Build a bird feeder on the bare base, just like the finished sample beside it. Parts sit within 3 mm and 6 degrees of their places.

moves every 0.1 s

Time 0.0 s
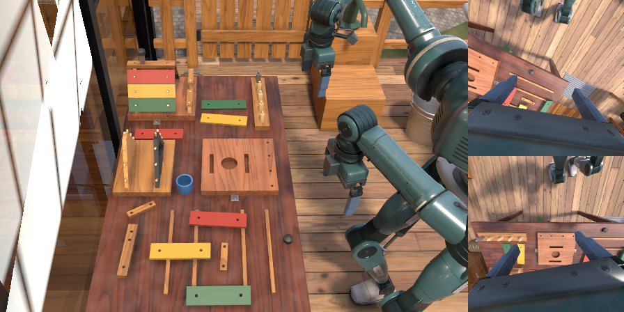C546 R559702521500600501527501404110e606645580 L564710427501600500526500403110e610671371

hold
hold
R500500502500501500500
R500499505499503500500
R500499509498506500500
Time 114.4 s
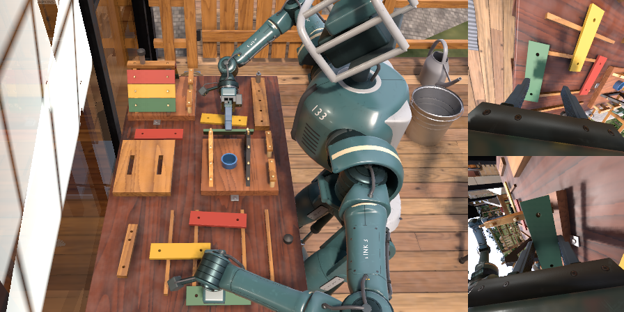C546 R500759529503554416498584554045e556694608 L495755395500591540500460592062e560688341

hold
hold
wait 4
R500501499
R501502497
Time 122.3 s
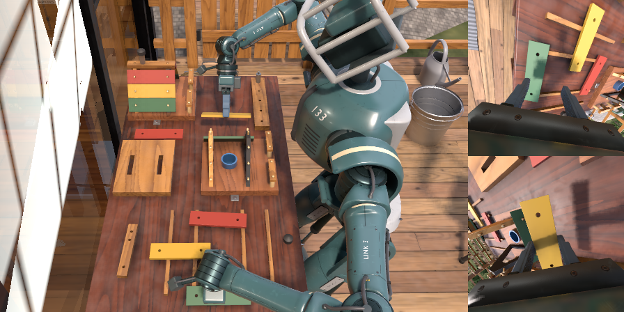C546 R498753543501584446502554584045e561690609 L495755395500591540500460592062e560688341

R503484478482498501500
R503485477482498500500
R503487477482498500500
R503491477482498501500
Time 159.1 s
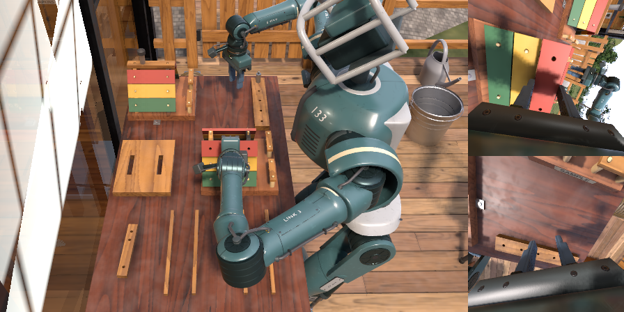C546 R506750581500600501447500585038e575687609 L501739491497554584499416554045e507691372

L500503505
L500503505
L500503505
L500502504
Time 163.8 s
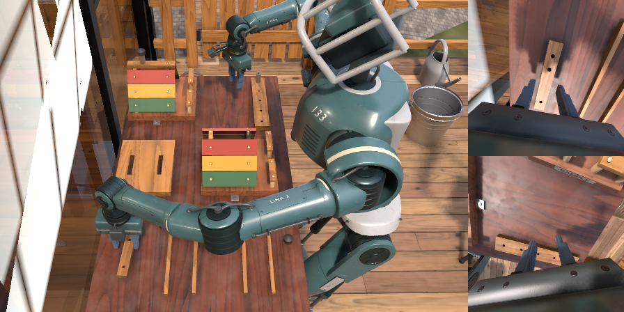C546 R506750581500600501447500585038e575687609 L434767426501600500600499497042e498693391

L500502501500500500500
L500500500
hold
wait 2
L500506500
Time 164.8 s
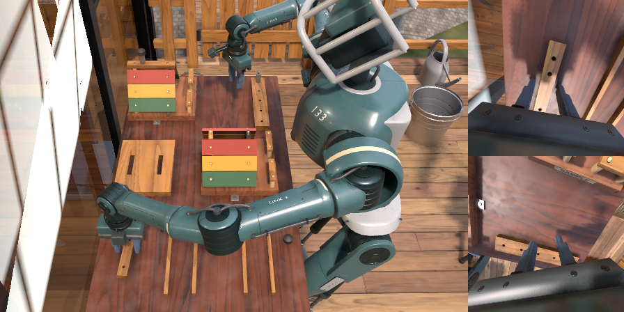C546 R506750581500600501447500585038e575687609 L434772426501600500600499497042e497696392

hold
L500500500
L500500500500500500476
L500500500
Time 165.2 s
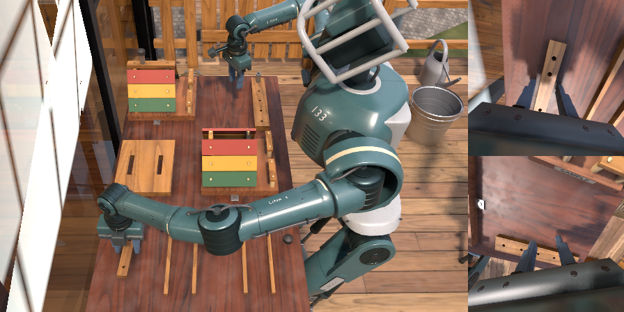C546 R506750581500600501447500585038e575687609 L434772426501600500600499497036e497697392

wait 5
L500500500500500500490
hold
hold
hold
hold
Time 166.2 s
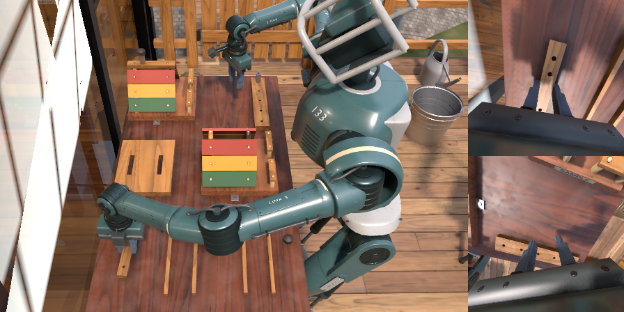C546 R506750581500600501447500585038e575687609 L434772426501600500600499497025e497697392

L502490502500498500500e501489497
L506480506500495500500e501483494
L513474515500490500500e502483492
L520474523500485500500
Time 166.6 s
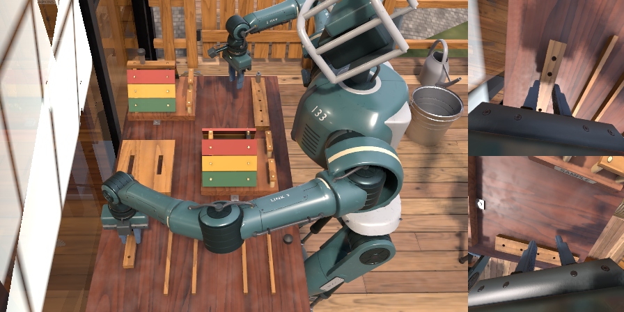C546 R506750581500600501447500585038e575687609 L437765429501600500600499505025e498691390

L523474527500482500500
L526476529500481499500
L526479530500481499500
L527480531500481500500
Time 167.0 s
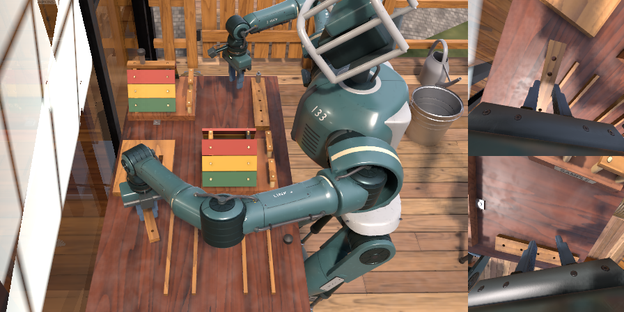C546 R506750581500600501447500585038e575687609 L449754443501600499594500535025e498684389

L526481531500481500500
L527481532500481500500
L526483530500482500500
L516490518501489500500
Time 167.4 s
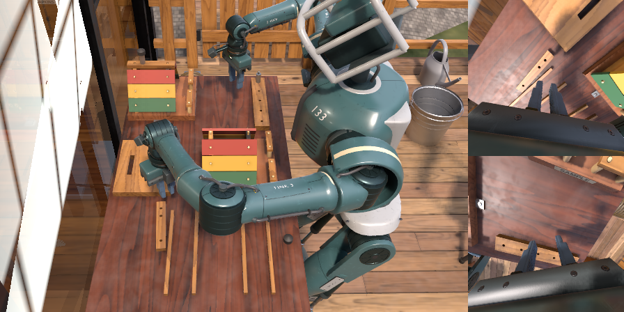C546 R506750581500600500447500585038e575687609 L460746456500600499581501558015e498679392

hold
hold
L498504497498504499517
L497508494496508498500
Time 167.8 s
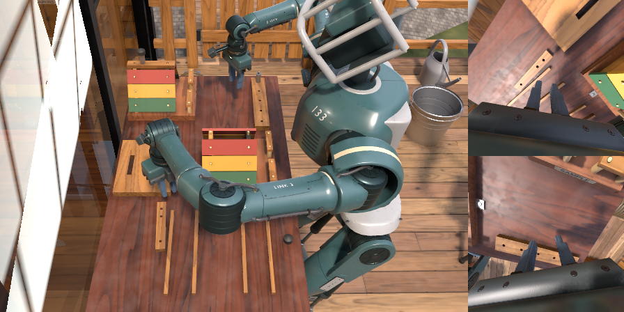C546 R506750581500600501447500585038e575687609 L460747455501600498583500556023e497679393

L494514491493512497500
L492517488492515497500
L492519488491517497500
L491519487491517497500
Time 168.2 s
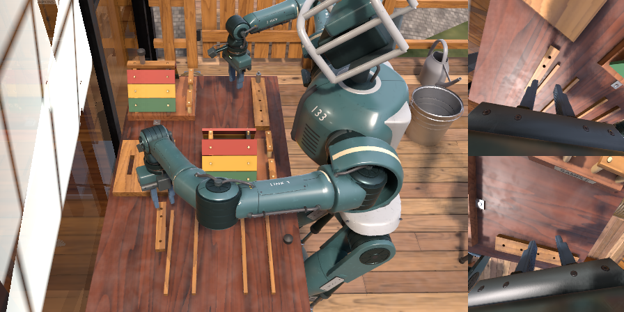C546 R506750581500600501447500585038e575687609 L457754451504599485593502536032e496682398

L491520488491517497500
L492519489492516497500
L494517492492514497500
L497515495494511497500
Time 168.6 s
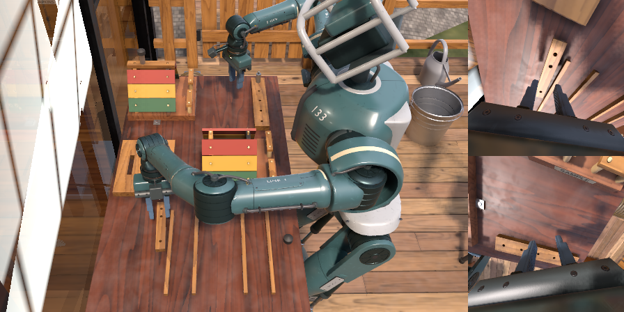C546 R506750581500600501447500585038e575687609 L454762446504596473599500514032e494686403

L498512497496507499500
L499510498498503500500
L500507499
hold
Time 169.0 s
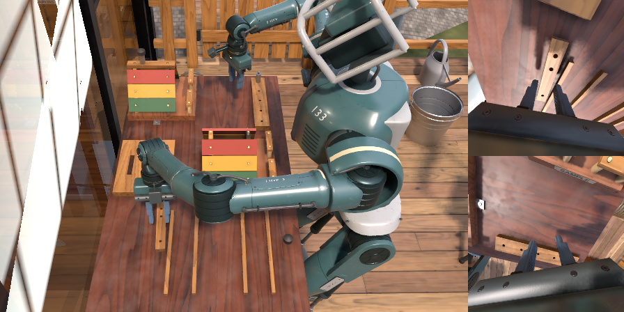C546 R506750581500600501447500585038e575687609 L454766446503595470600499509032e494688406

hold
hold
hold
L499500506
L499501511
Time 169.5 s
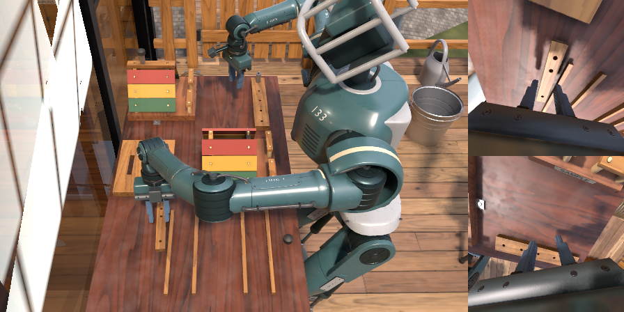C546 R506750581500600501447500585038e575687609 L453766447503595470600499509032e494688406

L500502513500501500500
L500504512
L499507510
L499509508
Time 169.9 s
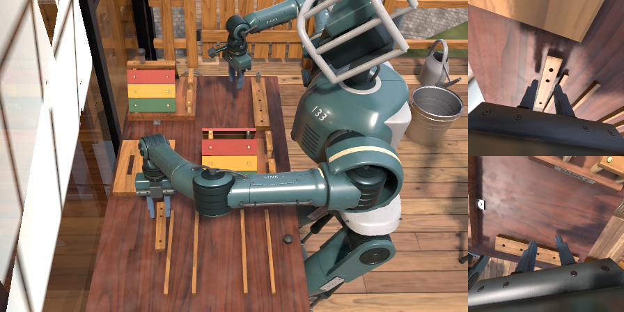C546 R506750581500600501447500585038e575687609 L453768452503595470600499509032e493690411

L500510504
L500510501
L500506500
L500502500
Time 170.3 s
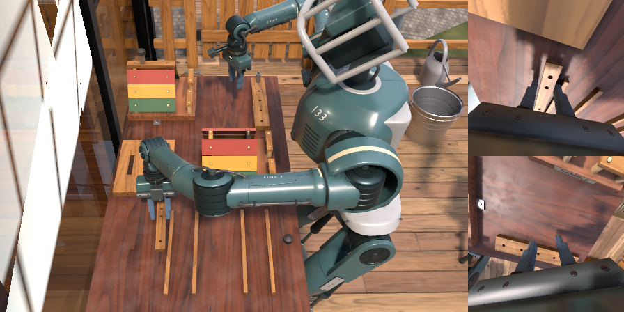C546 R506750581500600501447500585038e575687609 L453772453503595470600499509032e493692413

hold
L500500500500500500485
hold
hold
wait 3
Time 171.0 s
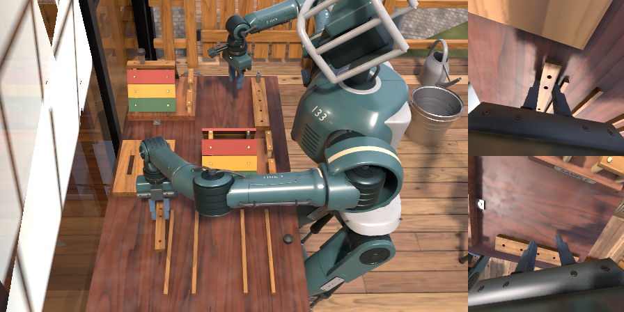C546 R506750581500600501447500585038e575687609 L453772453503595470600499509025e493692413

L500491500500500500490
L501483501500499500500
L503478504500495500500
L507477507500490500500
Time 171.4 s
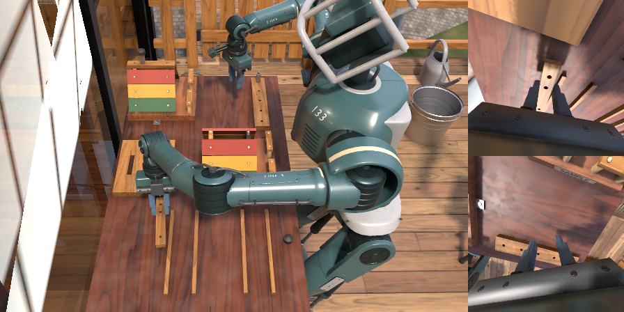C546 R506750581500600501447500585038e575687609 L454766453504595471599500512025e493689412

L511476513500485500500
L514477517500483499500
L516478519500482499500
L517479519500482500500
